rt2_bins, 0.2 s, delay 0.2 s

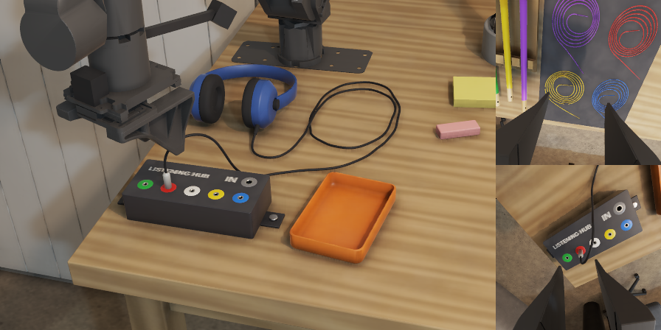R 442 -344 98, 3 -2 -100, 35 94 -1, 44. L 397 294 114, -2 -1 -100, 2 100 -1, 75. Camera 1100 9 567, -76 -30 -57, -32 95 -8

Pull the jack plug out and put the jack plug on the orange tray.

0 129 128 117 128 128 125 106 128 128 128 128 128 128 0
